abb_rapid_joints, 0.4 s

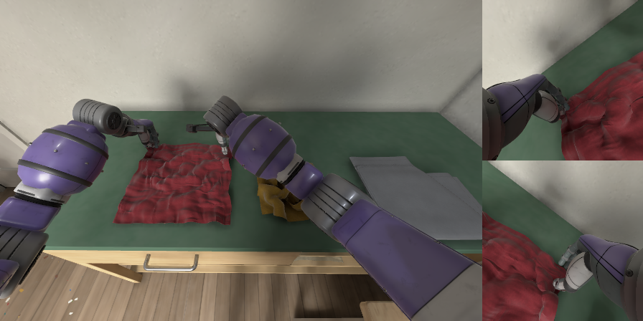R joints 76 0 -52 74 11 -83 49, 610 54 170, 0 0 -100, 100 0 0, 31, tips 15 24 124, 21 70 125, 4 70 125, -13 70 122. L joints 61 38 -23 86 37 -71 15, 612 306 167, 0 0 -100, -100 1 0, 0, tips 15 -53 119, 24 -53 124, 5 -58 125, -13 -53 122. Torso joints 433. Base. Head 0 49. Camera 164 0 605, 66 0 -75, 0 -100 0
T_ROB_R: MoveAbsJ [76.3,0.3,-51.6,74.1,11.0,-82.8,49.3], vmax, fine, tool0;
T_ROB_R: g_MoveTo 30.9;
T_ROB_R: Set_thumb [15.0,24.0,124.3];
T_ROB_R: Set_index [20.8,69.8,125.2];
T_ROB_R: Set_middle [3.6,70.0,125.3];
T_ROB_R: Set_ring [-12.9,70.4,122.1];
T_ROB_L: MoveAbsJ [60.9,38.4,-22.8,85.9,36.6,-71.1,15.4], vmax, fine, tool0;
T_ROB_L: g_MoveTo 0.0;
T_ROB_L: Set_thumb [14.8,-52.9,118.6];
T_ROB_L: Set_index [23.6,-53.0,123.7];
T_ROB_L: Set_middle [4.5,-57.7,124.6];
T_ROB_L: Set_ring [-12.8,-52.7,121.8];
Set_torso [433.2];
Set_base [0.0,0.0,0.0];
Set_head [0.0,48.8];

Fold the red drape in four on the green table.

T_ROB_R: MoveAbsJ [75.6,1.3,-51.4,77.9,11.1,-85.4,49.6], vmax, fine, tool0;
T_ROB_R: g_MoveTo 43.7;
T_ROB_R: Set_thumb [15.0,18.7,124.4];
T_ROB_R: Set_index [20.8,75.4,125.3];
T_ROB_R: Set_middle [3.6,75.5,125.4];
T_ROB_R: Set_ring [-12.9,75.8,121.9];
T_ROB_L: Set_thumb [18.5,-67.3,110.5];
T_ROB_L: Set_index [20.1,-40.4,118.4];
T_ROB_L: Set_middle [5.0,-49.1,120.6];
